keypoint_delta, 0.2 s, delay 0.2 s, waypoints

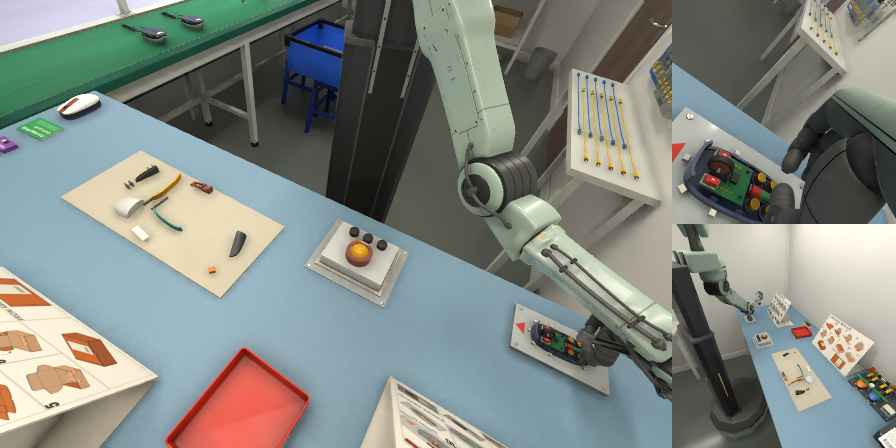R 557 564 213, 13 99 1, 57 -9 82, 4, tips 22 39 128, 24 73 131, 8 52 90, -13 48 79. Base. Camera 621, 9 76 64, 99 -11 0

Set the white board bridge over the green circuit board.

R455474516477501481518498502t499484501i498515500m500500500r500500499 B500500500
